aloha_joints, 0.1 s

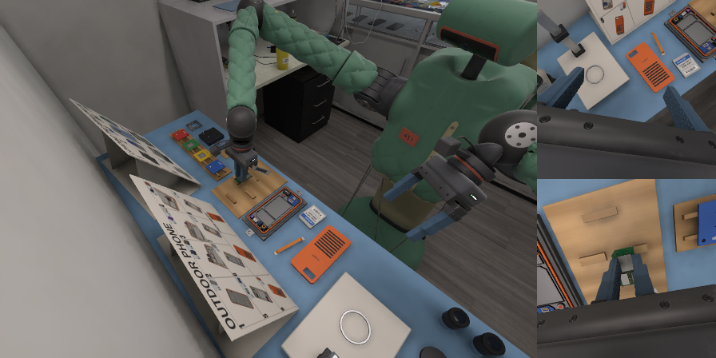R joints -41 121 40 124 99 -68 52, 652 -342 874, 15 -1 -99, 4 -100 2, 18. L joints 103 53 -69 142 -100 85 -139, 552 113 1067, 62 -27 -73, -65 -70 -30, 110. Torso joints 459. Base. Camera 914 155 1483, -40 -52 -75, -77 64 -4
[1.796, 0.932, -1.212, 2.477, -1.753, 1.490, -2.428, 1.00, -0.709, 2.113, 0.695, 2.162, 1.720, -1.195, 0.910, 0.16, 0.459, 0.000, 0.000, 0.000]

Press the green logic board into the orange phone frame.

[1.795, 0.933, -1.213, 2.478, -1.755, 1.490, -2.428, 1.00, -0.714, 2.144, 0.709, 2.154, 1.746, -1.200, 1.088, 0.14, 0.460, 0.000, 0.000, 0.000]
